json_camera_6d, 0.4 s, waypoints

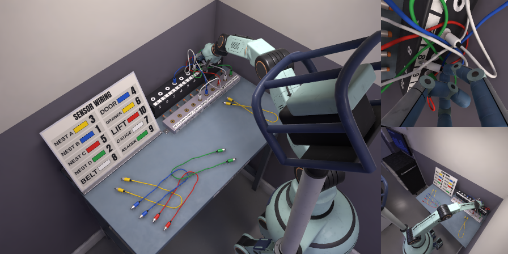R 58 -334 1634, -40 6 91, -48 -87 -15, 14, tips 0 29 102, 6 2 144, -8 5 145. Base. Camera 1240, 0 -60 -80
{"arm": {"position": [0.058, -0.334, 1.634], "rotation": [-0.782, 0.498, -0.375, -0.478, -0.865, -0.150], "gripper": 0.014, "thumb": [0.000, 0.029, 0.102], "index": [0.006, 0.002, 0.144], "middle": [-0.008, 0.005, 0.145]}, "base": [0.000, 0.000, 0.000]}

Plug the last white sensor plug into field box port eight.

{"arm": {"position": [0.057, -0.343, 1.623], "rotation": [-0.782, 0.497, -0.376, -0.478, -0.865, -0.150], "gripper": 0.017, "thumb": [0.000, 0.029, 0.103], "index": [0.009, 0.005, 0.147], "middle": [-0.008, 0.004, 0.147]}, "base": [0.000, 0.000, 0.000]}
